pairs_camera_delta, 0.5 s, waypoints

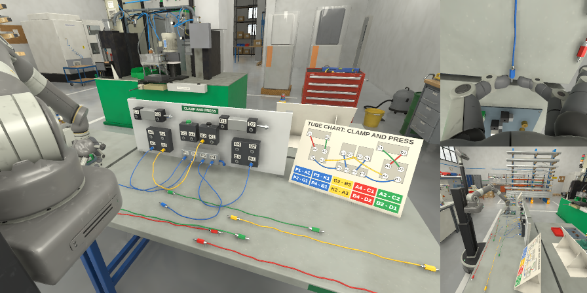R -600 118 1018, 1 91 42, -27 41 -87, 13, tips 0 -20 158, 30 125 157, 0 17 160, -30 124 157. Base. Camera 1392, -2 -89 -45

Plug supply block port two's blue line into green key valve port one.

position x=+6 y=+43 z=+20 rotation rx=-0.2 ry=+0.2 rz=+0.6 grip=-1 thumb thumb_x=+0 thumb_y=+0 thumb_z=+0 index index_x=+0 index_y=+1 index_z=+0 middle middle_x=+0 middle_y=+0 middle_z=+0 ring ring_x=+0 ring_y=+0 ring_z=+0 | base forward=+0 left=+0 turn_left=+0.0
